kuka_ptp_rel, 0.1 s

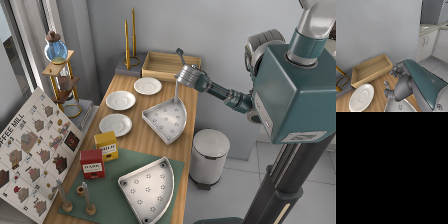R joints -20 10 26 130 -40 -103 130, 241 -499 215, 38 -62 -68, -86 -52 -1, 44, tips 15 17 125, 21 76 126, 4 76 125, -13 76 122, -27 79 109. Torso joints 894. Base. Camera 463 564 993, -12 -72 -69, -99 11 5

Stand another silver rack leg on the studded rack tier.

PTP_REL {A1 0.13, A2 0.00, A3 -0.08, A4 0.10, A5 -0.11, A6 -0.16, A7 -0.12}
GRIP(43.5)
